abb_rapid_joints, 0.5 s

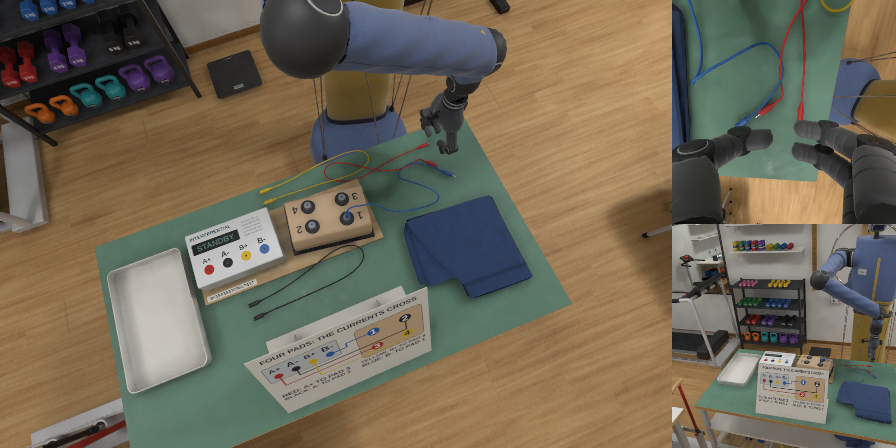R joints 91 -2 -121 111 -61 -10 3, 497 155 100, 0 -1 -100, -96 -29 1, 22, tips 0 -24 158, 15 20 159, -15 20 160. Torso joints 920. Base. Camera 1032 -166 1047, -30 0 -95, 9 100 -3
MoveAbsJ [90.8,-1.9,-121.3,110.7,-60.5,-9.8,2.7], vmax, fine, tool0;
g_MoveTo 22.2;
Set_thumb [0.0,-24.4,158.0];
Set_index [15.2,20.2,159.3];
Set_middle [-15.2,20.4,159.5];
Set_torso [920.4];
Set_base [0.0,0.0,0.0];

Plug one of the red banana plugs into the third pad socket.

MoveAbsJ [89.3,-2.9,-122.0,111.4,-60.4,-11.6,3.7], vmax, fine, tool0;
g_MoveTo 21.0;
Set_thumb [0.0,-22.8,158.6];
Set_index [15.2,20.6,160.2];
Set_middle [-15.2,21.1,160.1];
Set_base [0.0,-0.1,0.0];
